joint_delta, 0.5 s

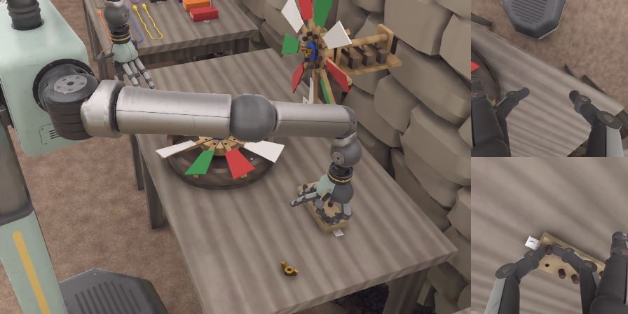R joints 94 41 -126 57 -63 24 -6, 616 -440 44, -3 6 -100, -43 90 7, 9, tips 0 -15 144, 23 97 134, 0 12 146, -23 97 134. L joints 114 74 -119 135 -78 2 74, 362 321 142, 1 -6 -100, -24 97 -6, 65, tips 0 42 145, 23 -103 129, 0 -41 146, -23 -102 129. Torso joints 746. Base. Camera -103 -1148 1049, 40 66 -63, 86 -51 1

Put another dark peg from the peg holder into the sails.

R539521548550430467504491t500507497i500488509m500490496r500491506 L498500499499502498499501t500500500i500500500m500500500r500500500 T501 B500500500
